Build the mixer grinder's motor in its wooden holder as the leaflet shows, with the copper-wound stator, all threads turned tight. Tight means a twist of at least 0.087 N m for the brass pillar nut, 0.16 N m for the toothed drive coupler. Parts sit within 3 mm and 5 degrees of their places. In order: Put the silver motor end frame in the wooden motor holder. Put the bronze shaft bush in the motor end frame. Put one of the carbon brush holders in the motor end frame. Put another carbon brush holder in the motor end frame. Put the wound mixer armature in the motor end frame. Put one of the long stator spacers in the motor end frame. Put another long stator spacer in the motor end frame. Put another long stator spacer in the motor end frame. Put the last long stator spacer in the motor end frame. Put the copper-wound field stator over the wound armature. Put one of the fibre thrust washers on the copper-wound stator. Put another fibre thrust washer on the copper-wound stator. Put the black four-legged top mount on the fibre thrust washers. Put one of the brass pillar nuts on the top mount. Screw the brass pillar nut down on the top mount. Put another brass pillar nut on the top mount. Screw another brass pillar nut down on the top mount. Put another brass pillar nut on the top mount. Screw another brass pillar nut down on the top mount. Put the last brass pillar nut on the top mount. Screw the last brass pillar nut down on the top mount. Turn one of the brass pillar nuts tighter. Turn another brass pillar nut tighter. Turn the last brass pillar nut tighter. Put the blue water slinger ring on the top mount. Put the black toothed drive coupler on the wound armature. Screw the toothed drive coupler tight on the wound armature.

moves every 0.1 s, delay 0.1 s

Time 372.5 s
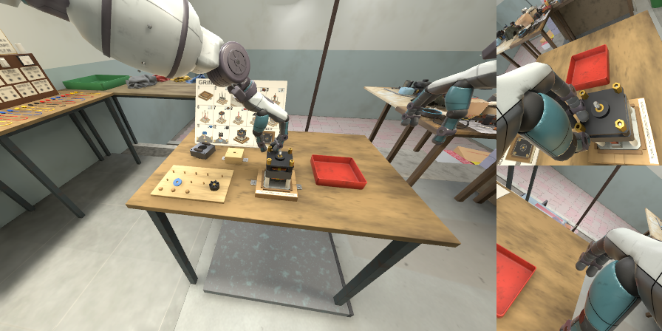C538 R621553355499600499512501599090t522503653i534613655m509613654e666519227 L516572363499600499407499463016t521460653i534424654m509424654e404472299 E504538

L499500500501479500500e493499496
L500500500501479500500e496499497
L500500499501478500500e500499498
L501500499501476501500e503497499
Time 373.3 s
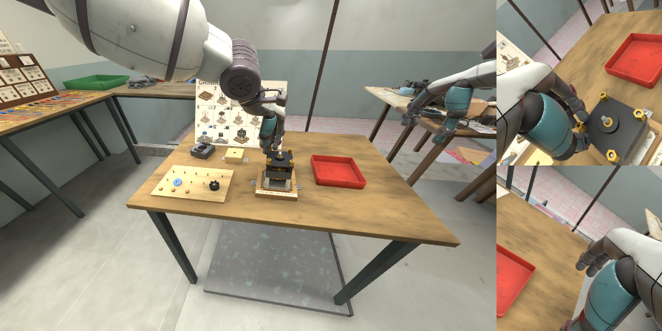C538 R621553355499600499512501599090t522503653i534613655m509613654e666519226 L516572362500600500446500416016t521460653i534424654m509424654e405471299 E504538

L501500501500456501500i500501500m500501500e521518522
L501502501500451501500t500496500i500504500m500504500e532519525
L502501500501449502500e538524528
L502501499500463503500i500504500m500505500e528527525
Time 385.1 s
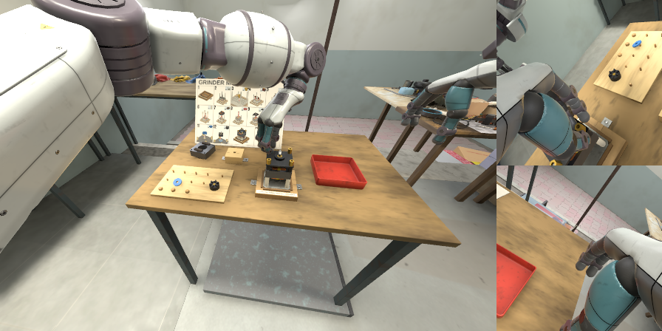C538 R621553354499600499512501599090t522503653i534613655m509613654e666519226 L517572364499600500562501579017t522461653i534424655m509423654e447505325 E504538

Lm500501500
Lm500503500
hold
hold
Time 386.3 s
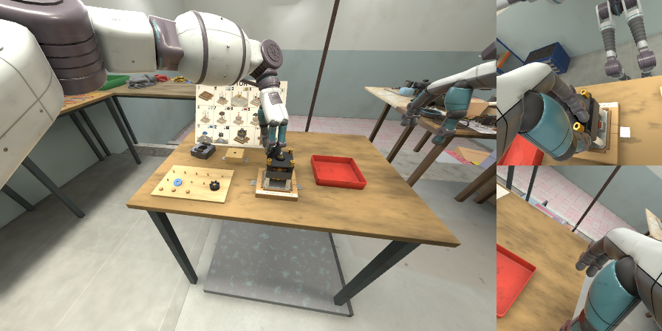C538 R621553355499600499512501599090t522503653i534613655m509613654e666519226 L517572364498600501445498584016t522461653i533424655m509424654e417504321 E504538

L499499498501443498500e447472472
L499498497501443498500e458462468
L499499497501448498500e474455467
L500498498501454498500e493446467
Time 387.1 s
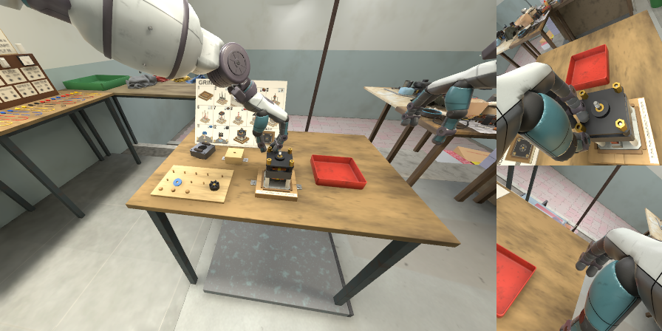C538 R621553355499600499512501599090t522503653i534613655m509613654e666519227 L516572363499600499407499463016t522461653i533424655m509424655e404472299 E504538

L499501500501480500500e494499496
L500499500501480500500e496499497
L501499499501478500500e499499499
L501500499501476500500e503497499
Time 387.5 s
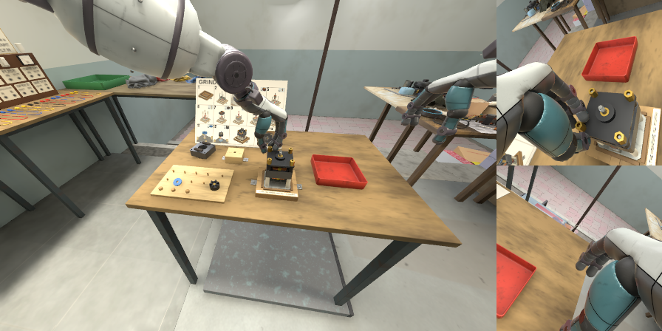C538 R621553354499600499512501599090t522503653i534613655m509613654e666519226 L516572363500600499422499438016t522461653i533424655m509424655e403472298 E504538

L501500499501475501500e508495500
L501500500500474501500e510496502
L501500500501472501500e510502506
L501501500501464501500e511513515
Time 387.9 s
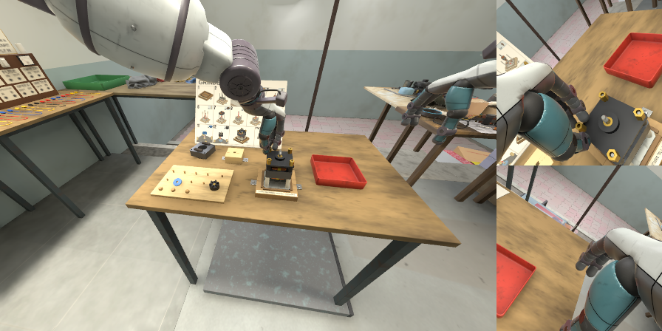C538 R621553355499600499512501599090t522503653i534613655m509613654e666519226 L516572363500600499450499413016t522461653i533424655m509424655e406471299 E504538

L501501500500456501500i500502500m500502500e519518521
L501500501500451501500t500497501i500505500m500505500e530518524
L502501501500449502500i500506500m500506500e537524528
L502501500501461502500t500496500i500506499m500506499e529527526
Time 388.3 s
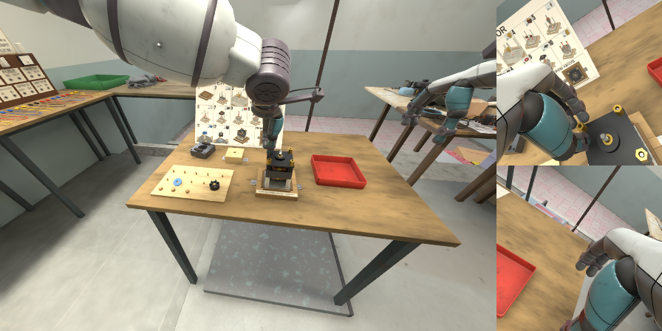C538 R621553354500600499512501599090t522503653i534613655m509613654e666519226 L517572363501600500512500401012t522460653i533427655m509426655e415480309 E504538

L502502498500482502500t500494500i500506500m500506500e514522517
Lt500494500i500505500m500501500
Li500504500
Lt500498499i500502499m500502499
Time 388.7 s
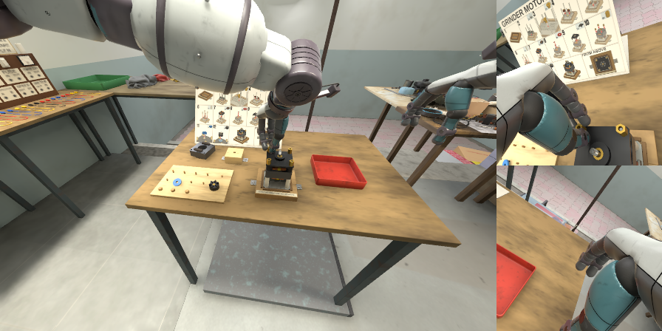C538 R621553354500600499512501599090t522503653i534613655m509613654e666519226 L518572363501600500537500407003t522455654i534433655m509431655e418486313 E504538

Lt500495498i499504498m500504498
L499501499500514501500t500492497i498505498m500506498e480521505
L498501499500535500500i498506498e450548507
L496501499499548499500t500492498m500507498
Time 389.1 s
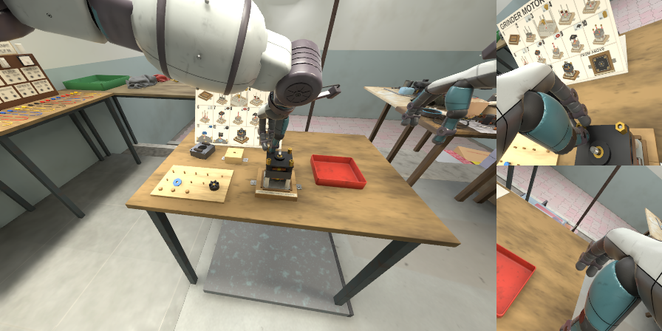C538 R621553354499600499512501599090t522503653i534613655m509613654e666519226 L517572363499600500523501403000t522452653i534433655m509431655e409495315 E504538

L495500499499550499500i499507498
L497500499500548499500i499506498e455526489
L497501500500544499500m499505497
L497500500500540499500i498507497e473522493
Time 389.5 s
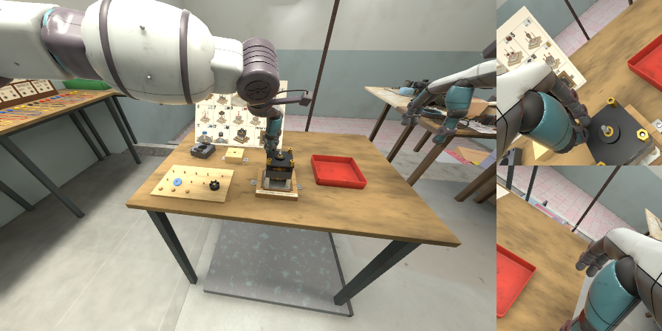C538 R621553354499600499512501599090t522503653i534613655m509613654e666519226 L517572362498600500455499411000t522452653i534433655m509432655e391506311 E504538

L497501501500537498500
L498500501499536498500e487521499
L498500501499536499500t500492497i498506498m500506498e494528504
L499501501499536500500
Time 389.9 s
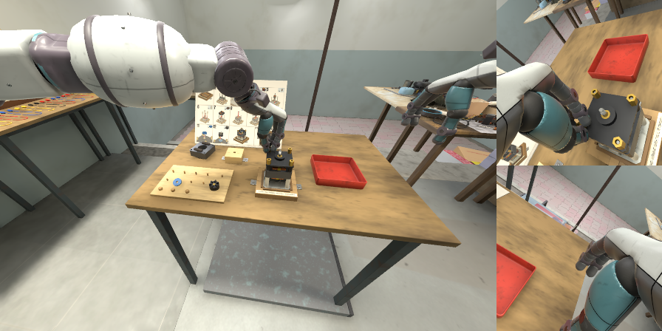C538 R621553355499600499512501599090t522503653i534613655m509613654e666519226 L516572363499600500415499447000t522451653i534433655m509432655e386516311 E504538

L498501502499538499500
L499501502499539499500
L499501502499540500500e521526515
L499501502499543501500
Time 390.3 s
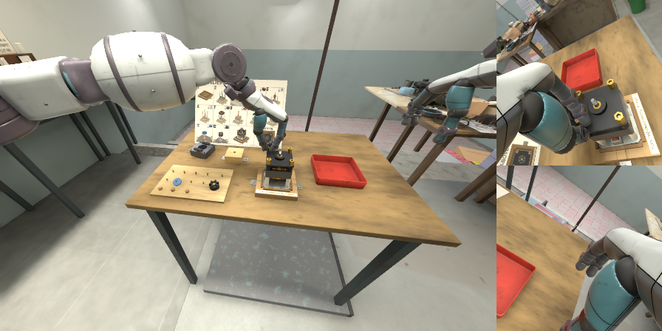C538 R621553354499600499512501599090t522503653i534613655m509613654e666519226 L516572363500600501400500499000t522451653i534432655m509433655e391528317 E504538

L500501502499548501500e541517520
L500501502499552500500
L501501502499555501500e559506521
L501501502500557501500
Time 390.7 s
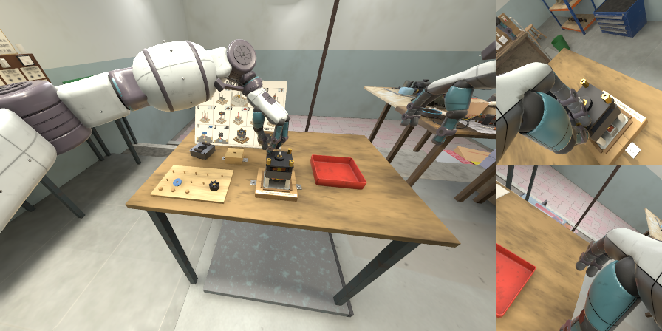C538 R621554355500600499512501599090t522503653i534613655m509613654e666519226 L516573364501600500423500564000t522451653i534433655m509433655e410535325 E504538

L502501501500557502500e564497515
L502501501500553502500
L502500501500546502500e546479505
L502501501501540502500e536451499
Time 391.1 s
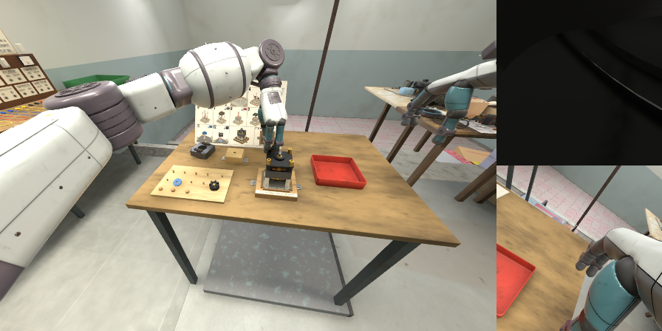C538 R621553355499600499512501599090t522503653i534613655m509613654e666519227 L517572364502600500492500600000t522452653i534433655m509433655e431533329 E504538

Re500500500 L502500500501541502500e535430492
L502500500501544502500e537428486
L502500500501541501500t500494499i499504499m500503499e531444486
L501500500500524501500t500498500i500501500m500501500
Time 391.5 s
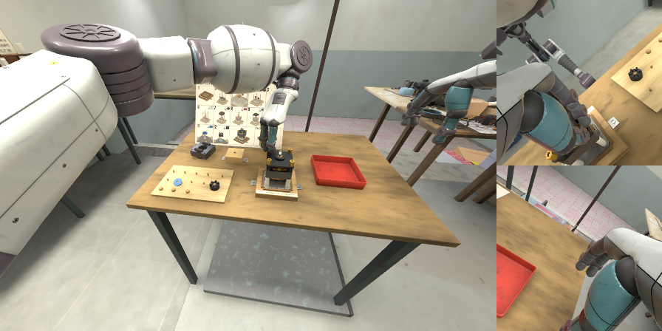C538 R621553355500600499512501599090t522503653i534613655m509613654e666519227 L518572364500600500550500586000t522452653i534433655m509434655e445507325 E504538

L500500501500509501500t500500499i500499500m500499500
Lt500500499
Lt500501499i500499499m500499499
Li500499500m500498500
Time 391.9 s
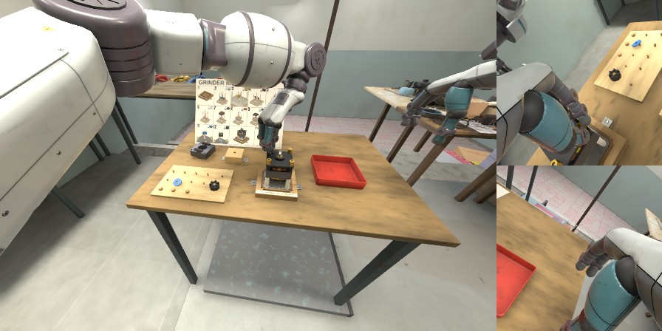C538 R621553355499600499512501599090t522503653i534613655m509613654e666519226 L518572364500600499562501578001t522453653i534431655m509432655e447505325 E504538

Lt499504500i499496500m500495500
Lt499507500i500491499m500490500
Lt499506501i500491499m500490500
Li500495500m500492500
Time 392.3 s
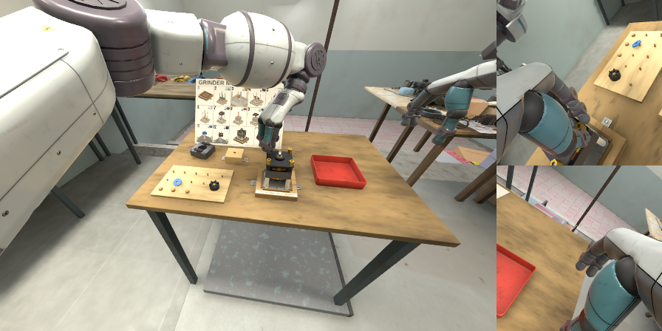C538 R621553355499600499512501599090t522503653i534613655m509613654e666519226 L518572364499600500562501578012t522458653i534425655m509426654e447505325 E504538

Li499500500m500499500
Lm500502500
Li500502500
hold
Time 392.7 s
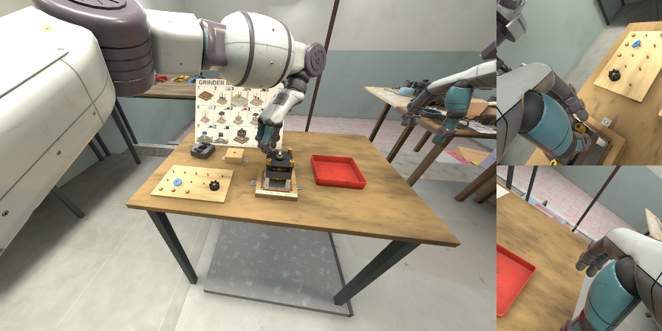C538 R621553355499600499512501599090t522503653i534613655m509613654e666519226 L518572364499600500562501578017t521461653i533423654m509423654e447505325 E504538

hold
L499500500501476500500e492499500
L499500500501453500500e479501500
L497500501500443500500e466502499
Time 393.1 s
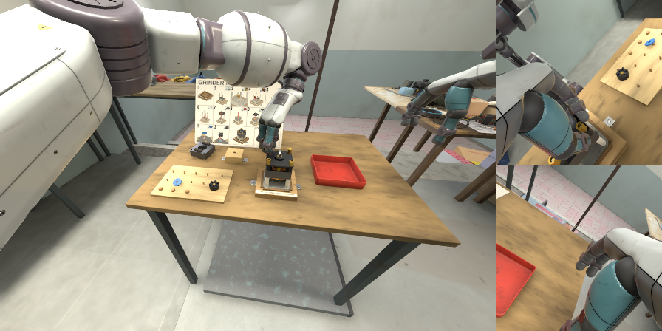C538 R621553354499600499512501599090t522503653i534613655m509613654e666519226 L518572364499600501534499594017t521461653i534424655m509423654e443505325 E504538

L496500500499443499500e456500497
L496500499499443498500e446496493
L497499498500444498500e439502492
L499499498500444498500
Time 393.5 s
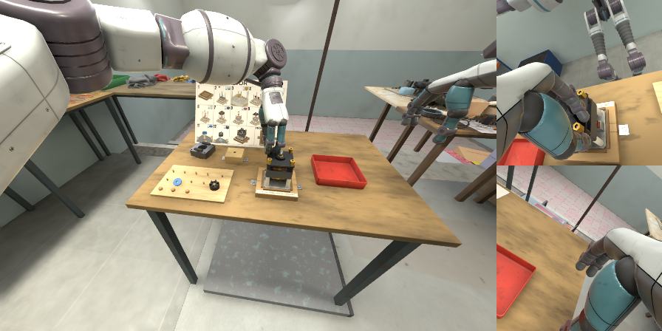C538 R621553355499600499512501599090t522503653i534613655m509613654e666519226 L517572364498600501454498589016t521461653i534424655m509424654e423504322 E504538

L500501499500443499500e442488480
L499500499500443499500e448472472
L499498498501443498500e458460467
L499498497501448498500
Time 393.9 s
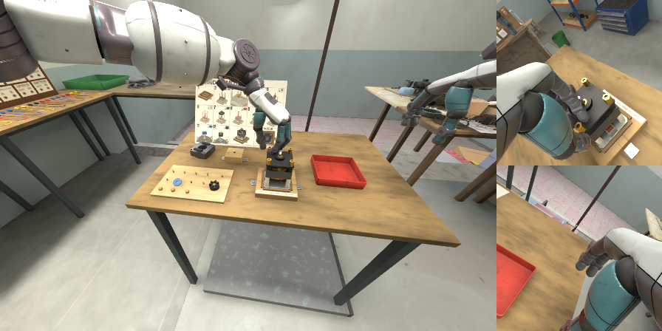C538 R621553354499600499512501599090t522503653i534613655m509613654e666519226 L516573364497600499403497526016t521461653i534424655m509424654e404493312 E504538

L500498497501454498500e492446466
L500500498501460498500
L500500499502468499500e512454473
L499500499502476500500e504478485
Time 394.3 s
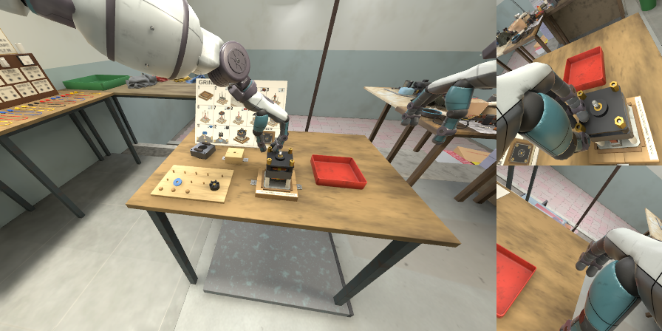C538 R621553355499600499512501599090t522503653i534613655m509613654e666519227 L516572363499600499405499467016t521461653i534424655m509424654e404473300 E504538

L499501500501479500500e496493493
L499501500501480500500e494499497
L500500499500480500500e496500498
L500500499500478500500e499500499
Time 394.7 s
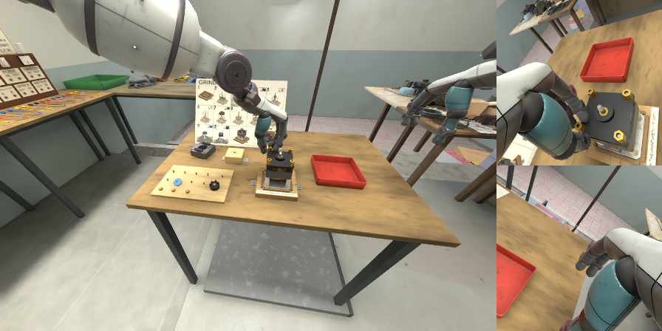C538 R621553354499600499512501599090t522503653i534613655m509613654e666519226 L516573363500600499419499441016t521461653i534424655m509424654e403472298 E504538

L501500499501476500500e503497499
L501499500501475501500e508495500
L501499500501474501500e511496502
L501500500501472501500e510502506
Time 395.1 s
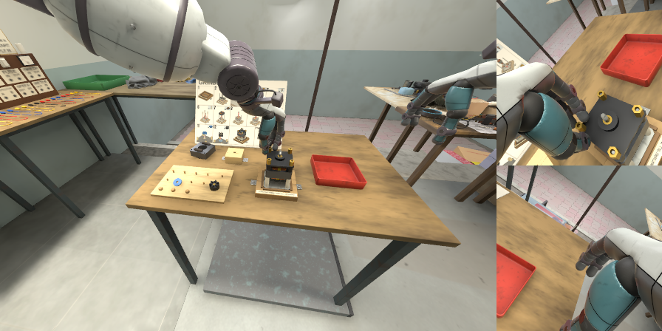C538 R621553355499600499512501599090t522503653i534613655m509613654e666519227 L516572362500600500446500416016t521461653i534424655m509424654e405471299 E504538

L501501500500464501500e512513515
L501501500500456501500t500498500i500501500m500501500e520519522
L502501501500451501500t500495500i500505500m500504500e530519525
L502501501500449501500t500494500m500505500e537524528
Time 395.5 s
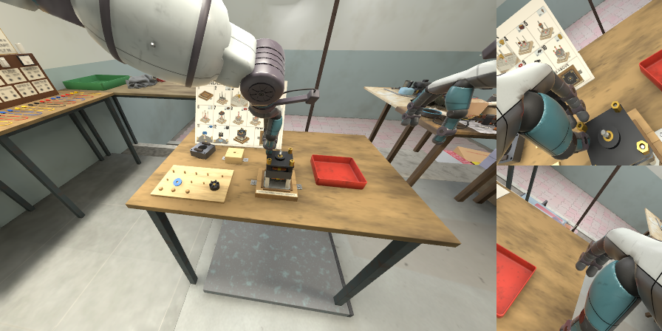C538 R621553355500600499512501599090t522503653i534613655m509613654e666519226 L517572363501600500503500400013t521459653i534425655m509425655e412478306 E504538

L502501499500461502500t500494500i500506500m500505500e529527525
L501501498500482503500t500495500i500506500m500505500e514521516
Lt500495500i500506500m500505500
Lt500499500i500503500m500505500
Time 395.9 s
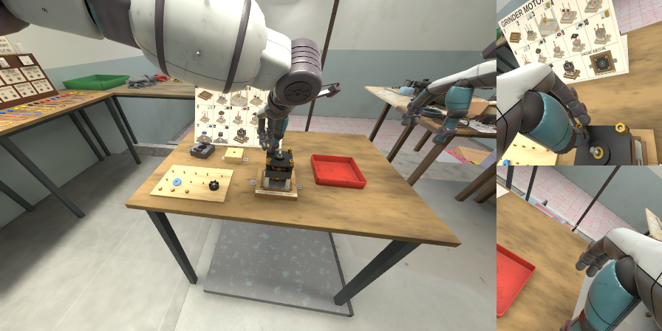C538 R621553354499600499512501599090t522503653i534613655m509613654e666519226 L517572362500600500537500407002t521454654i534432655m509430655e418485313 E504538

Lt500498499i499503499m500501499
Lt500494498i499504498m500501499
L499502499500514500500t500490497i498506497m500502498e478524506
L498501499500535500500t501489496i498507497m500503498e450547507
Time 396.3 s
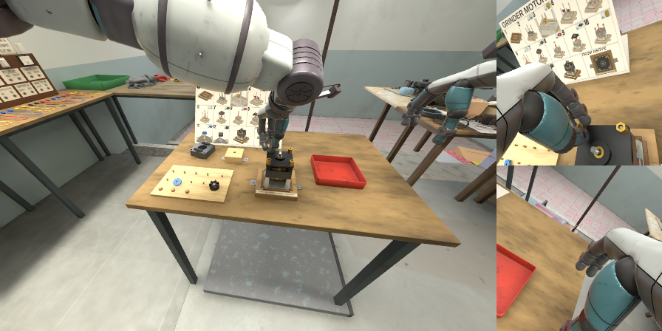C538 R621553355499600499512501599090t522503653i534613655m509613654e666519227 L517572362499600500530501404000t521452653i534432655m509431655e415489314 E504538

L495501500499548500500t501491497m500504498
L495501500499550499500
L497500500500548499500
L498500500500543499500e463523490
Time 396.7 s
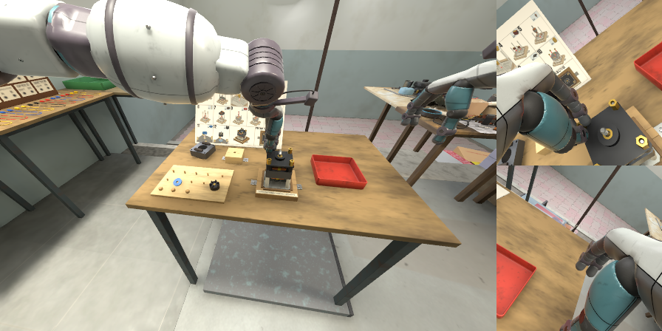C538 R621553354499600499512501599090t522503653i534613655m509613654e666519226 L517572362498600500462500408000t521451653i534432655m509432654e394504313 E504538

L498500500500539499500
L498501500499538499500e481520496
L498500501499537499500
L498500501499536498500
